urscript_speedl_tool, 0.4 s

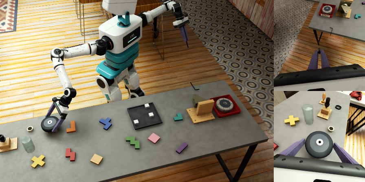R -567 1425 1145, -56 76 -33, -51 0 86, 128. L 390 1240 1847, 33 87 -37, -75 0 -66, 12. Base. Camera 2342, 0 70 71, 100 0 0

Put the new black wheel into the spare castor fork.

speedl(in_tool([0.001, -0.001, 0.015, 0.00, 0.00, 0.00]), a=5) # right
rq_move(0) # right
speedl(in_tool([0.000, 0.000, 0.000, 0.00, 0.00, 0.00]), a=5) # left
rq_move(241) # left
set_base([0.000, 0.000, 0.000])
